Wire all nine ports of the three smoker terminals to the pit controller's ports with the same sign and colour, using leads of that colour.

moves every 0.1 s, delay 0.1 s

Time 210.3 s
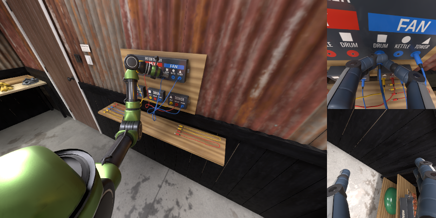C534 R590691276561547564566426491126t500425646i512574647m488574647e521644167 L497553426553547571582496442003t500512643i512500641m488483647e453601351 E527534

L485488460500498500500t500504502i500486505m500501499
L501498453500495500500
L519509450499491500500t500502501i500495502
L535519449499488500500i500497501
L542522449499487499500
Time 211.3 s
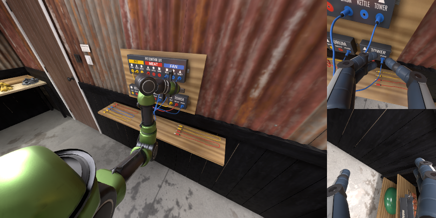C534 R590691276561547564566426491126t500425646i512574647m488574647e521644167 L515563389532548582594494467015t500516645i512485646m488484646e474621337 E527534

L542524451498486499500
L542524451499486499500
L542524451499486499500
L542524452499486500500
L541524452499486500500
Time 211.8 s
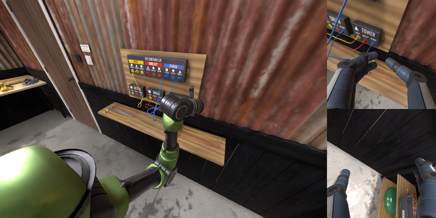C534 R590691277561547564567426491126t500425646i512574647m488574647e520644168 L535575366513549586599493489015t500516645i512485646m488484646e499634310 E527534

L541525452499486500500
L541525452499486500500
L541525452500486499500
L541525453500486500500
L538529455500484501500
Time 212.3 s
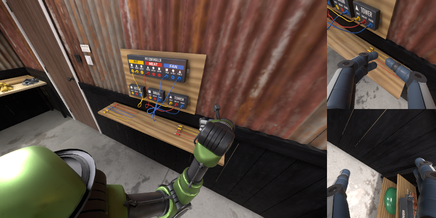C534 R590691277561547564567426491126t500425646i512574647m488574647e520644168 L553586346496551586599492510015t500516645i512485646m488484646e508639285 E527534

L534534460499482503500
L523538472500481506500
L511540485500480509500
L496542501500481511500
L485542512499481513500
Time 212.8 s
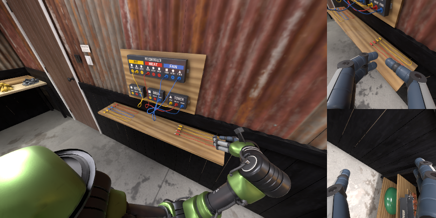C534 R590691277561547564567426491126t500425646i512574647m488574647e520645168 L561603335467549581593502537015t500516645i512485646m488484646e509641274 E527534

L478541520499482514500
L476540523499482514500
L475540524500482514500
L475541524500482514500
L475541525499482514500
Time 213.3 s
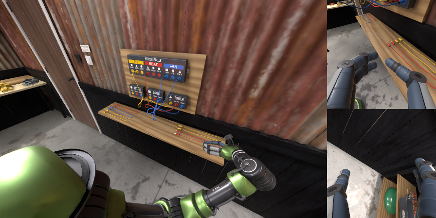C534 R590691277561547564567426491126t500425646i512574647m488574647e520644168 L551620344437539567577521560015t500516645i512485646m488484646e504644278 E527534

L475541525499482514500
L474541527499482514500
L474541530499482513500
L475538539497484508500
L478533548496487502500
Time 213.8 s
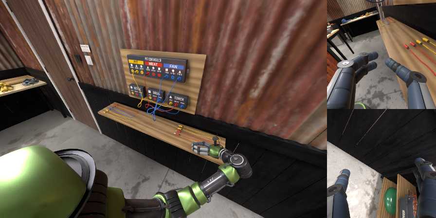C534 R590691277561547564567426491126t500425646i512574647m488574647e520644168 L540638357415525546553535578015t500516645i512485646m488484646e503643285 E527534

L482525557494491494500
L486518561494495488500
L489511561494498484500
L491508557494499484500
L493505547495500486500
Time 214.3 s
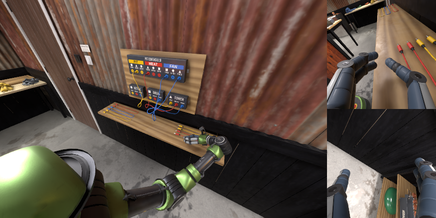C534 R590691277561547564567426491126t500425646i512574647m488574647e520644168 L535647381416541535550535579015t500516645i512485646m488484646e504637299 E527534

L495504535496500489500
L497502520498500493500
hold
L500499502
hold
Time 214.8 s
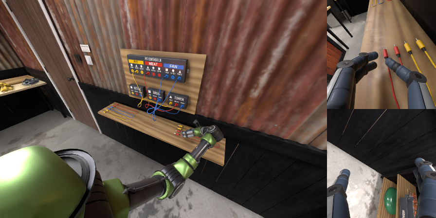C534 R590691276561547564567426491126t500425646i512574647m488574647e520644167 L534648391420550533553533578015t500516645i512485646m488484646e503634305 E527534

hold
L493503504
L486506509t500495498i500504499m500504499
L479511514500499499500t500499500i500501500m500502500
L477513516t500494498i500505499m500505499
L480515514t500502501i500499500m500499500
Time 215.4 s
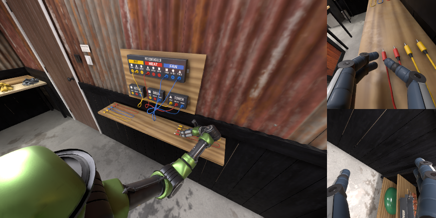C534 R590691277561547564567426491126t500425646i512574647m488574647e520644168 L530650394420550533553532578010t500514644i512487646m488486646e501635306 E527534

L486515509t500502501m500499501
L493511504i500498501
L497507500
L497503492
L494501483500499501500
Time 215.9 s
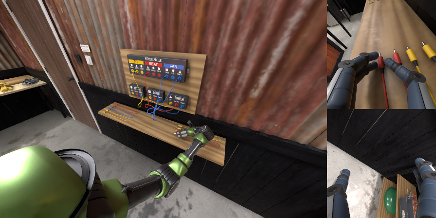C534 R590691277561547564567426491126t500425646i512574647m488574647e520644168 L525656397421551533553532579012t500515645i512486647m488486647e498637306 E527534

L491500472
L489500464500498501500
L490500459501498501500
L492501458502497501500
L494501465504498501500
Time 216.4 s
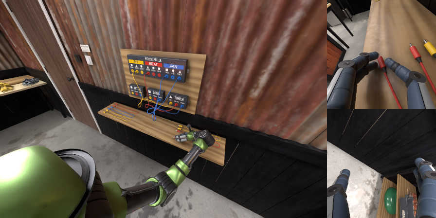C534 R590691277561547564567426491126t500425646i512574647m488574647e520644168 L522656386420550532551532580012t500515645i512486647m488486647e494643300 E527534

L495501474506498499500
L496501485508499498500
L497501491510500497500
L498501495510500497500
L498501496510500497500
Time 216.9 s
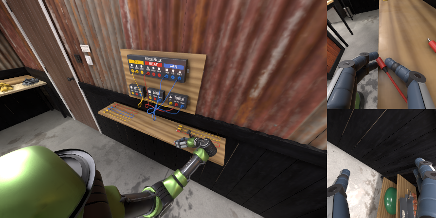C534 R590691277561547564567426491126t500425646i512574647m488574647e520644168 L520656376420548536551522583013t500515645i512486647m488486647e489649291 E527534

L498501497509500498500
L499501497508500498500t500499501
hold
L499500499t500499500
hold
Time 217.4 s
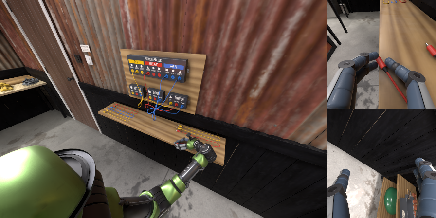C534 R590691277561547564567426491126t500425646i512574647m488574647e520644168 L520657375422546541551511585012t500515646i512486647m488486647e487651288 E527534

hold
hold
L501500498499499500500t500501500i500499500m500499500
L503500497498498501500t500502500
L503500497
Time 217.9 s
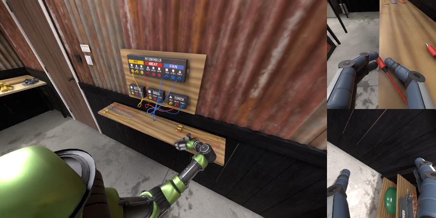C534 R590691277561547564567426491126t500425646i512574647m488574647e520644168 L520657375421546541551511585012t500515646i512486647m488486647e487651288 E527534

Lt500502500
Lt500502500
hold
Lt500502500
hold
L499500499500498500500
L499499499500497500500
hold
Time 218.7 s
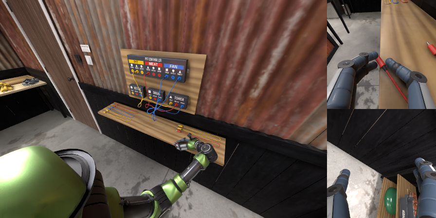C534 R590691277561547564567426491126t500425646i512574647m488574647e520644168 L521657375420546539549513586015t500517645i512485647m488485647e489650289 E527534

hold
hold
hold
L499499500
L498500501
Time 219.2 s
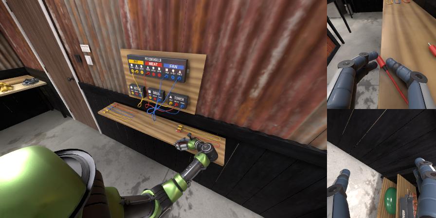C534 R590691277561547564567426491126t500425646i512574647m488574647e520644168 L521657374419546537547513587016t500518645i512485647m488485647e489649290 E527534

Lt500499501
Lt500499500
hold
hold
hold
Lt500495500i500506500m500506500
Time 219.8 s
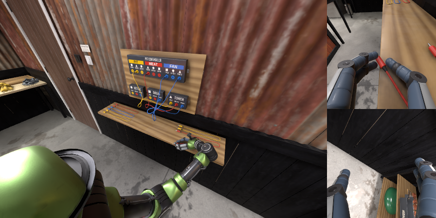C534 R590691277561547564567426491126t500425646i512574647m488574647e520644168 L520657375419546537547513587015t500517645i512485647m488485647e489649290 E527534

hold
Lt500495500i500506500m500506500
Lt500501500i500506500m500501499
Lt500501500i500506500m500501499
Lt500488495i500508496m500512495
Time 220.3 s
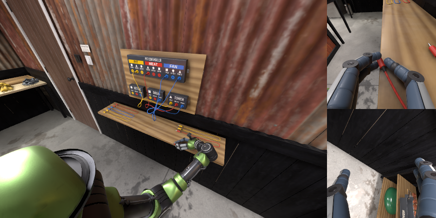C534 R590691277561547564567426491126t500425646i512574647m488574647e520644168 L520657375419546537547513587007t500514646i512492647m488488648e489649290 E527534

Lt500477488i500515491m500520491
Lt500476487i500514491m500521490
Lt500487494i500505497m500518492
Lt500493498i500501500m500517493
hold
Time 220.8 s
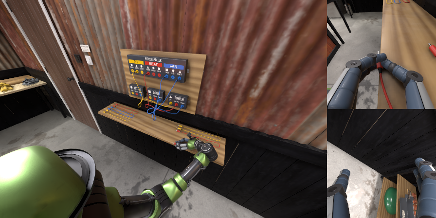C534 R590691277561547564567426491126t500425646i512574647m488574647e520644168 L520657375419546537547513587000t500508643i512501643m488488648e489649290 E527534

hold
hold
L499486498
L497474497500502499500
L493467494503507498500
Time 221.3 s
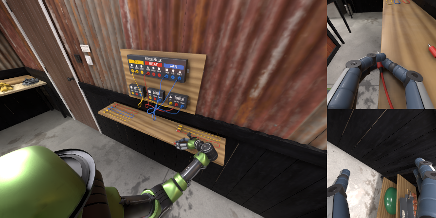C534 R590691277561547564567426491126t500425646i512574647m488574647e520644168 L520655374419546537547513587000t500509644i512500643m488488648e489649290 E527534

L488471492506514497500
L484480490509518497500
L483487490510520497500t500490495i500503498m500518491
L483492490510521497500t500487494i500505497m500521490
L483494491510522497500t500492497i500502499m500517492
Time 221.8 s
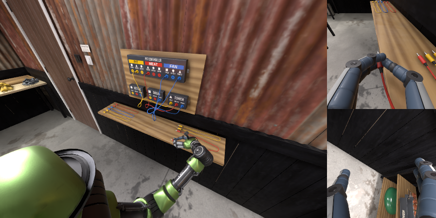C534 R590691277561547564567426491126t500425646i512574647m488574647e520644168 L515645371434544561568501573000t500508643i512501643m488488648e476657280 E527534

L483495491510521497500
L483495491510521497500t500491496i500502499m500519491
L483494490510521497500t500491496i500502499m500518492
L483494491510521497500t500492496i500501499m500517492
L483495491511521497500t500492497
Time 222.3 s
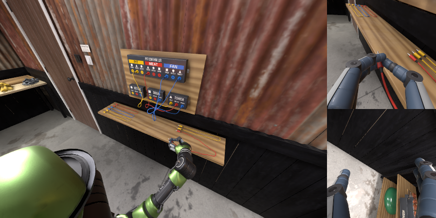C534 R590691277561547564567426491126t500425646i512574647m488574647e521645168 L509643368460536584588488547000t500509644i512500643m488488648e455661265 E527534

L483495491511521497500t500491496i500503498m500519491
L482494492510522497500t500492497i500502499m500518492
L481493494509522497500
L481490497508519497500
L481489499506516497500
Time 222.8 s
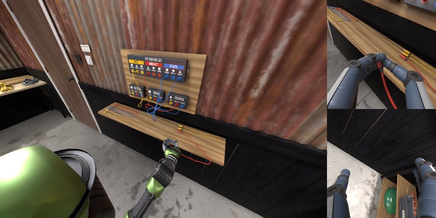C534 R590691277561547564566426491126t500425646i512574647m488574647e521645168 L502640366490525596597480515000t500509644i512500643m488488648e439659247 E527534

L482488502505514497500
L479485505503513496500
L477481508502514495500
L475477510501515495500
L470470515500517494500
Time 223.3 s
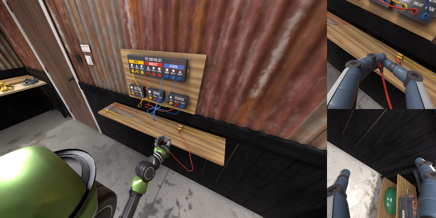C534 R590691277561547564566426491126t500425646i512574647m488574647e521645168 L493633369511521597596474495000t500509644i512500643m488488648e444658239 E527534

L463462521498519493500
L456456525496520492500
L452455527495520492500m500518491
L450455528494520493500t500489495i500504498m500521490
L450455528494520493500t500486493i500506497m500523488
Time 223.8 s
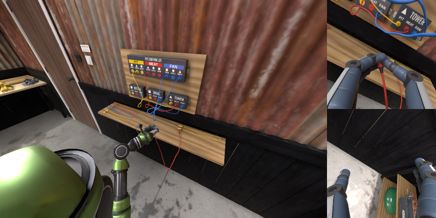C534 R590691277561547564567426491126t500425646i512574647m488574647e521644168 L476616379541523588587462469000t500509644i512501643m488488647e451661267 E527534

L451455528494520493500t500483491i500508495m500525486
L452455528494520493500t500486494i500506497m500523488
L460458532494519492500t500493498i500501500m500519491
L471463538493517491500t500494498i500500501m500518491
L490474545491513489500
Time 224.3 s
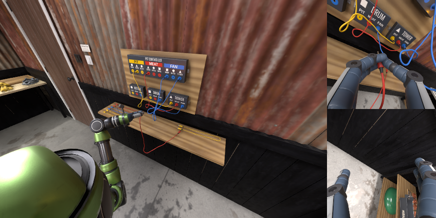C534 R591691277561547564566426491126t500425646i512574647m488574647e521644168 L458598392567524570570449450000t500510644i512501643m488489647e435650303 E527534

L507485549489509489500t500492497
L520494550488505488500i500501499
L526498550488504489500t500488494i500504497m500520490
L527499550488503489500t500485493i500506497m500522489
L527500550488503489500t500482491i500508496m500525487
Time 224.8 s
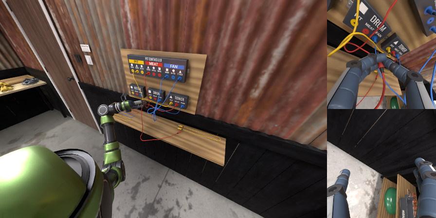C534 R590691277561547564566426491126t500425646i512574647m488574647e521644168 L463594411578523559556432453000t500509644i512502642m488489647e433642317 E527534

L527501549488503489500t500480489i500509494m500527485
L526502549489503489500t500477487i500511493m500529483
L519509542491502491500m500530483
L509518533495501494500t500475484m500526486
L500525522
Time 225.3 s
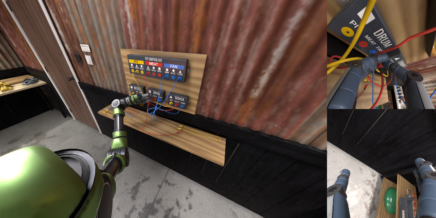C534 R590691276561547564566426491126t500425646i512574647m488574647e521644167 L473597433584519550541417463000t500508643i512504641m488489647e437629332 E527534

L496525514t500478488i500507496m500524489
L496519508500500500500t500485493i500503499m500520491
Lt500491497i500499501m500516494
Lt500492497i500499501m500516494
hold
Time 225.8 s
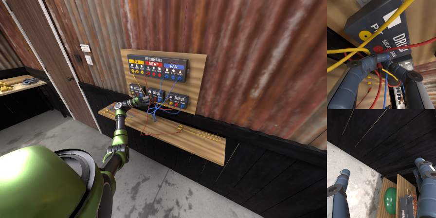C534 R590691276561547564566426491126t500425646i512574647m488574647e521644167 L472604437585518550540416463000t500508643i512502642m488488648e436627333 E527534

Lt500490496
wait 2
L501500499499501500500
L502500500499503500500
L502499501499504501500
L502499502499505501500
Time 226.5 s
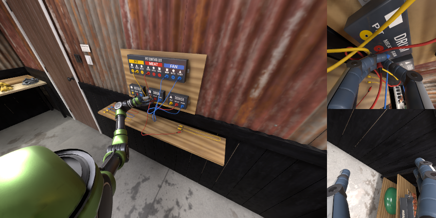C534 R590691277561547564566426491126t500425646i512574647m488574647e521644167 L472605438586519548539416463000t500508643i512502642m488487648e436626335 E527534

L502499502
L503499502
L503499502
L503499503
L502499503
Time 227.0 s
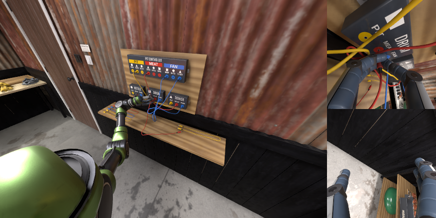C534 R590691277561547564566426491126t500425646i512574647m488574647e521644167 L473605439587519545538415463000t500508643i512502642m488488648e436623337 E527534

L502499503t500489495i500502499m500517493
L502499502t500487494i500503499m500518492
hold
Lt500485492i500505497m500520490
Lt500482490i500507496m500523489
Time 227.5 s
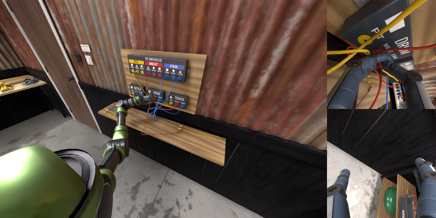C534 R590691277561547564566426491126t500425646i512574647m488574647e521644168 L474605440587519545538416462000t500508643i512502642m488488648e436621338 E527534

Lt500479488i500509495m500525488
Lt500476485i500511493m500528485
L503499502t500472481i500515491m500533482
L505499504t500472481i500515491
L506499505m500533481
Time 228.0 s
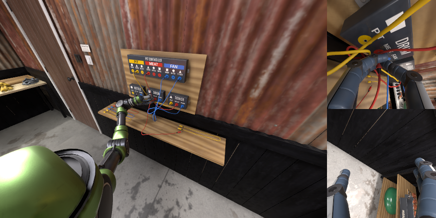C534 R590691277561547564566426491126t500425646i512574647m488574647e521645168 L474605441587520545538415463000t500505642i512504641m488487648e437621339 E527534

L506499504
L505499504
L506499505
hold
L505499504
